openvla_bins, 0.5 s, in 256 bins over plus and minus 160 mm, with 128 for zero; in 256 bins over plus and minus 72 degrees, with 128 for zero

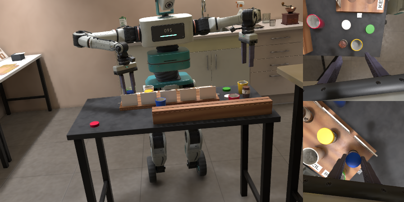R -126 -50 1713, 15 95 28, -84 27 -47, 46. L 536 -213 1659, 10 93 36, -17 -34 92, 74. Base. Camera 642, -10 -93 -36

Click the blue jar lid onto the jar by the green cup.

129 133 130 128 128 128 128 128 128 128 128 128 128 147 128 128 128
